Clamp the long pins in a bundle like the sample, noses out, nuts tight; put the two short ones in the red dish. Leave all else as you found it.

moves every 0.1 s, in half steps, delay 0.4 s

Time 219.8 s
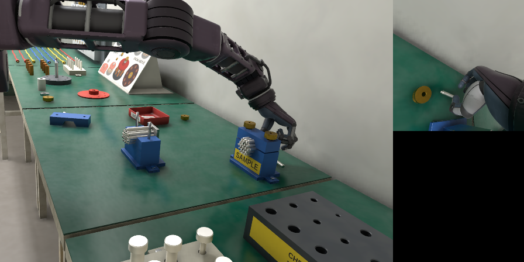C519 R557572439501597474600500503009t514524591i514555592m505536562r492534555l482533550e488507403

hold
Rt501505500i501495500
hold
hold
Ri500495500
Ri500495500
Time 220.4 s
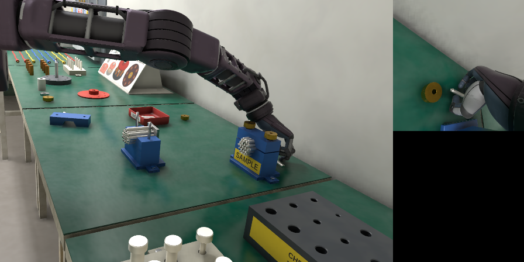C519 R557578439501597474600500503009t514524591i514555592m505536562r492534555l482533550e488512404

Rt500496500
Ri501495500
hold
Ri501495500
Rt500501500i499500500
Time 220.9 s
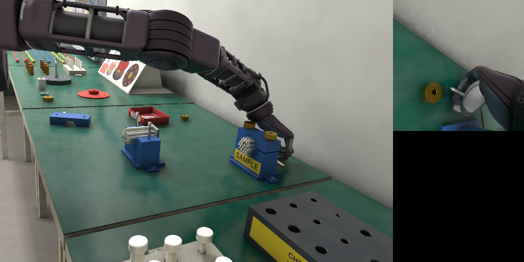C519 R557578439501597474600500503001t515529591i515550592m506536562r492534555l482533550e488512404

Rt501509496i501494496m500500499r500500499l500500499
Rt502517492i503487491m500500498r500500497l500500498
Rt502521488i504483487m500500497l501500498
Rt502517491i504485489m500500497l501500498
R498492499i503485490m500500497r500500498l501500498
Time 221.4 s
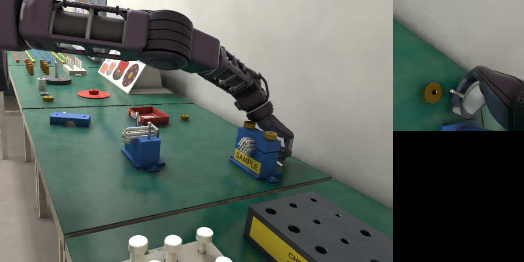C519 R557578439501597474600500503003t515525591i516545591m506536562r492534555l482533550e488512404

R498480499t501515492i503486491m500500497r500500498
R497458501t501510495i502490494r500500498l500500498
R497430501t501509495i502491494m500500497r500500498l500500498
R496406501r500500498
R496390499t500509495m500500498r500500498l500500498e494444485
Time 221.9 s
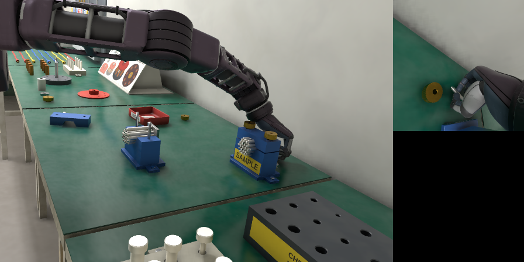C519 R557578439501597474600500503000t515528590i516544591m506536558r492533552l483533547e488512404

R497392501e492446493
R497404501m500501499r500501499l500501499
R497428501
R497450501
R497472501m500501499r499501499l500501499
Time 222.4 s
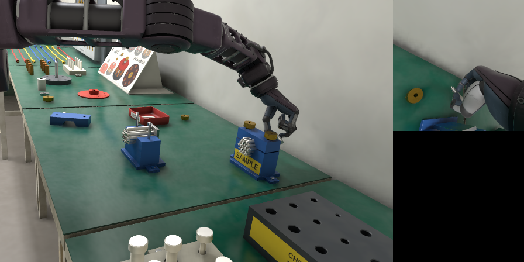C519 R557560439501597475600500503000t515528591i516544592m506536554r492533549l482533545e488503400

hold
R498496499
hold
hold
Rr500501499l500501500 B499500500
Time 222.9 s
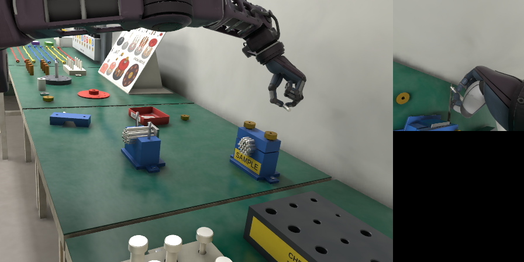C519 R557544439501597474600500503000t515528590i516544592m506538553r492534548l482534544e486495400

B492501500
B479502500
B465503500
B453504500
B444505500
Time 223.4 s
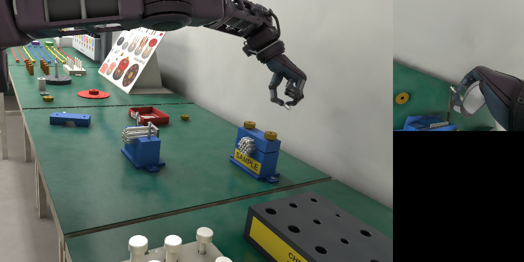C519 R557544439501597474600500503000t515528590i516544592m506538552r491535547l482535543e486495400

B441505501
B443505501
B449504500
B458503500
B471502500
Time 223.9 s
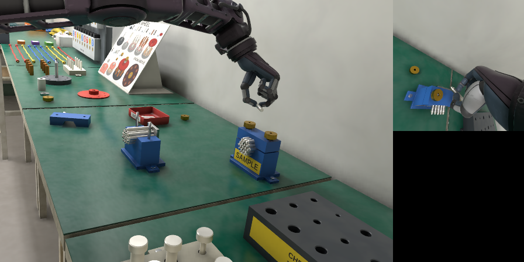C519 R537543427501597474600500503000t515528590i516544592m506538552r491536547l482536543e469495389

B486501500
hold
hold
hold
hold
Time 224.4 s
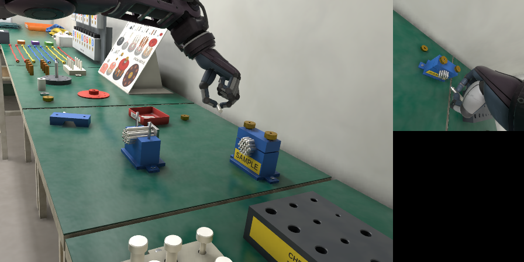C519 R516543415501597475600500503000t515528590i516544592m506538552r491536547l482536543e447495377

hold
hold
hold
R494508500500494500500
R486516497500488500500
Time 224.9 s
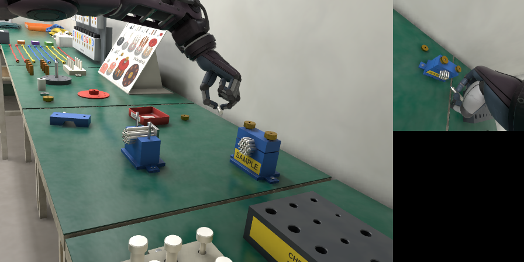C519 R517543416501597474600500503000t515528590i516544592m506538552r491536547l482536543e447495377

R479530493500474500500
R474542489500462500500
R468552487500446500500
R466556489500434500500t500509496i502491493r500501500
R466558489500426500500t500510495i502490492e488530424
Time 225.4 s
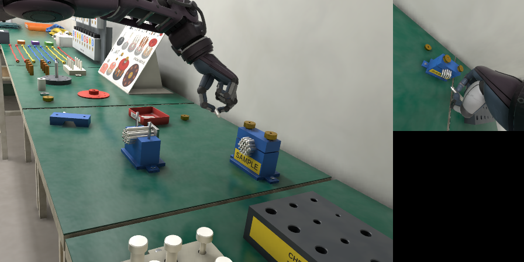C519 R516546415502597474600500509000t515528590i516544592m506538552r491536547l482536543e447496374

R468560489500426500500t501512494i503488491e484528434
R470562490502430501500t501514493i503487490e487528449
R473562491502438501500t501516491i503485488
R480560491500452500500t502518489i504484486
R485554495500468500500t502520488i504482485
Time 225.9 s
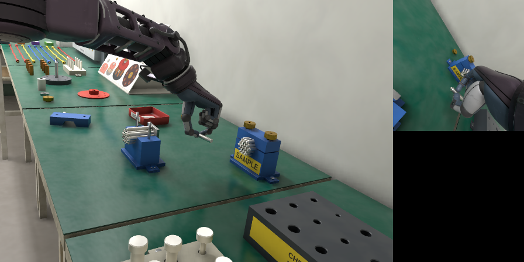C519 R509560413515596478582500558000t515528590i516544591m506538552r491536547l482536543e445501357

R491544497500484500500t501516491i503486488
R494530500t500511494i502489492m500500499r500500499l500500499
R497514501t501508496i502491494
R497504501500500500500
Rm500500501
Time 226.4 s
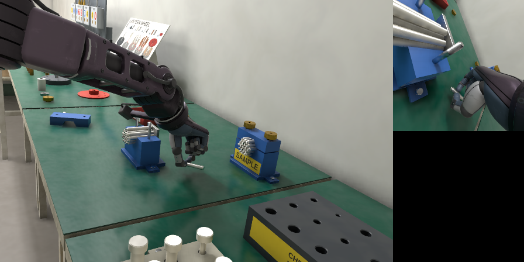C519 R504575411522597487551500586000t515528591i516544591m506538552r492536547l482536543e443508349

hold
hold
Rt500505498i501495497
Rt499500500i500499500m500500499
Rt500498500i500502500
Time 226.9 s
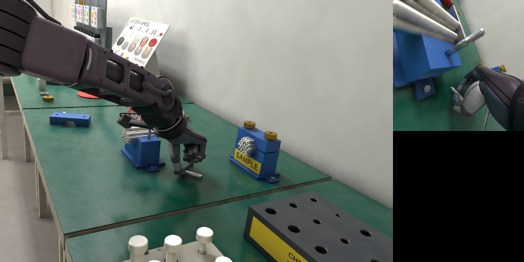C519 R504578411522597487550500587000t515528591i516544591m506538552r492536546l481536542e443510349

Rt500495500i499504500
Rt500492500i498511500m500499502r500499501l500499502
Rt500495500i499510500m500498506r500499503
Rt500500499i499506500m500499507r500498506l501498505
Rt500503500m500500507r500499504l501498504
